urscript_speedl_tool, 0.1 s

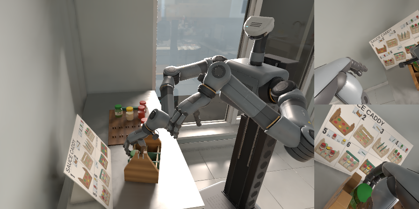R -92 672 809, -1 100 0, -100 -1 7, 40, tips 17 17 123, 26 75 125, 6 74 124, -14 43 56. L 112 413 647, 0 100 0, 90 0 43, 96, tips 17 13 122, 29 -106 123, 6 -107 125, -18 -107 121. Camera 811, 1 45 89, 100 -2 0

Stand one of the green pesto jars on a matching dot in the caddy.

speedl(in_tool([0.000, -0.006, 0.078, 0.00, 0.00, 0.00]), a=5) # right
rq_move(187) # right
set_thumb([0.000, 0.000, 0.000]) # right
set_index([0.000, 0.000, 0.000]) # right
set_middle([0.000, 0.000, 0.000]) # right
set_ring([0.000, 0.000, 0.000]) # right
speedl(in_tool([0.000, 0.000, 0.000, 0.00, 0.00, 0.00]), a=5) # left
rq_move(0) # left
set_thumb([0.000, 0.000, 0.000]) # left
set_index([0.000, 0.000, 0.000]) # left
set_middle([0.000, 0.000, 0.000]) # left
set_ring([0.000, 0.000, 0.000]) # left
